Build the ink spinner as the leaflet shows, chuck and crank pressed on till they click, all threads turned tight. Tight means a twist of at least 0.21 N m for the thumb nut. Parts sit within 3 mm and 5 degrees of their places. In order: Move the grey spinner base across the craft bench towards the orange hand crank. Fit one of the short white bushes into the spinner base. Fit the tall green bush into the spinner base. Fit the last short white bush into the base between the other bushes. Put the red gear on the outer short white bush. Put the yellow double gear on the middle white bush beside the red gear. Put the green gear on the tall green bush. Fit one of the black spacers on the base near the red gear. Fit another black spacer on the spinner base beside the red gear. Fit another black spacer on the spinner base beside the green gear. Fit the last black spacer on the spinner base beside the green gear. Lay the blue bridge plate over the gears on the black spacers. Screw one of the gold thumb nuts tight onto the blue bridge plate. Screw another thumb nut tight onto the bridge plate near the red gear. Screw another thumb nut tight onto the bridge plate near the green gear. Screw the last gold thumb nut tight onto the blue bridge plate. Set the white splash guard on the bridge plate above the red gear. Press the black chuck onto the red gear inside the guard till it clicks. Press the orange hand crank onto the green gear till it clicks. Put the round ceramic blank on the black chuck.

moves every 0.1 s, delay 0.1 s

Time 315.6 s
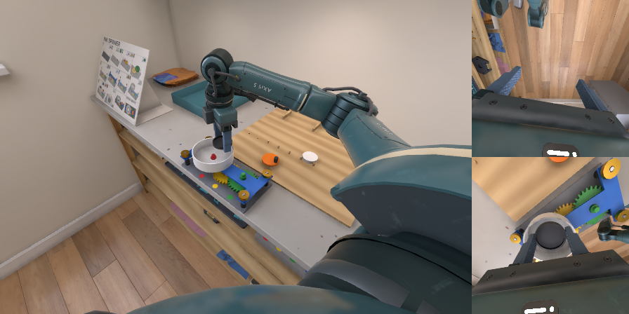C542 R491592365501600500541499409056e562555342 L408581245500600500418500442110e378534177 E464542

R488515498
R497507499
hold
hold
hold
hold
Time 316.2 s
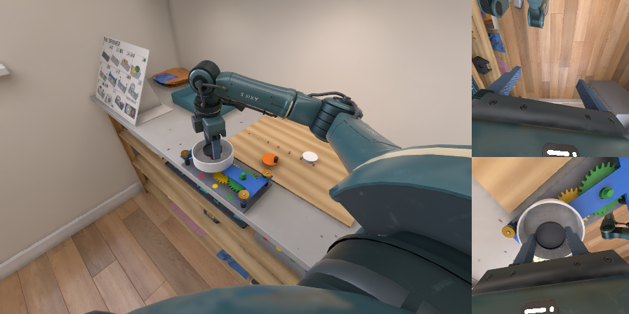C542 R486597364500600500541500409056e556557343 L408581245500600500418500442110e377534177 E464542

hold
R500501500
R500503500
R500504500
R500505501
R501505501
R500505500
